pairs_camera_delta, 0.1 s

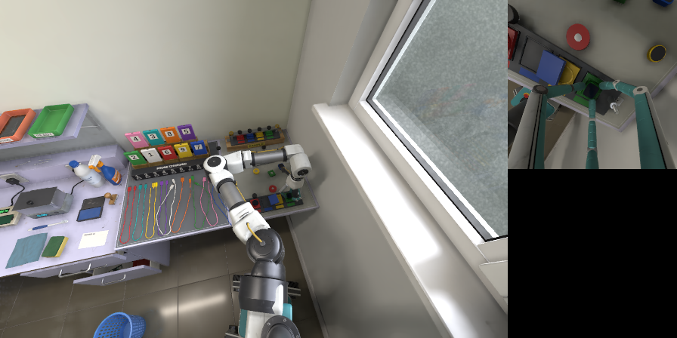R 198 146 1059, 0 55 83, 98 -18 12, 32, tips 0 -22 199, 19 11 199, -20 11 199. Base. Head -84 56. Camera 997, 0 -55 -83

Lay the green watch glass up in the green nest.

position x=+0 y=+0 z=+0 rotation rx=+0.1 ry=+0.0 rz=+0.0 grip=+2 thumb thumb_x=+0 thumb_y=-1 thumb_z=+0 index index_x=+1 index_y=+0 index_z=+0 middle middle_x=-1 middle_y=+0 middle_z=+0 | head pan=+0.1 tilt=+0.0
